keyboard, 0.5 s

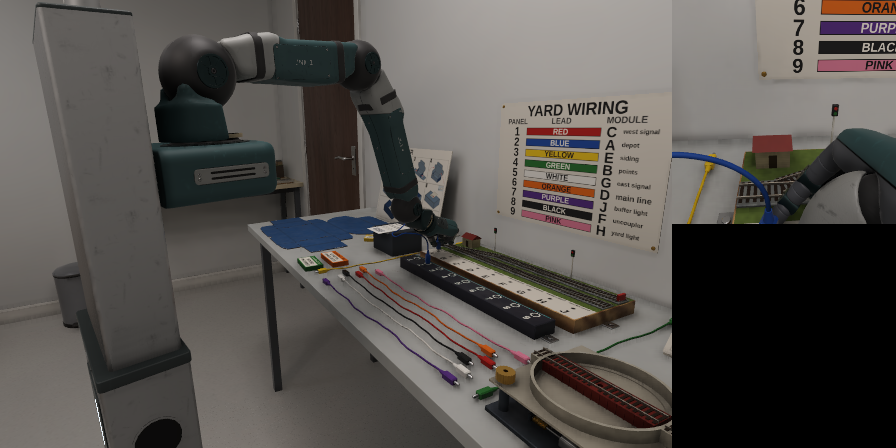R 281 359 1161, 3 75 66, 100 -4 1, 0, tips 16 35 124, 16 57 125, 7 44 66. Base. Camera 417, -1 24 97, 100 4 0

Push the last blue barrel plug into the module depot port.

> f6 s1 x1 thumb 0 3 -1 index 0 -3 -1 middle 0 1 -2
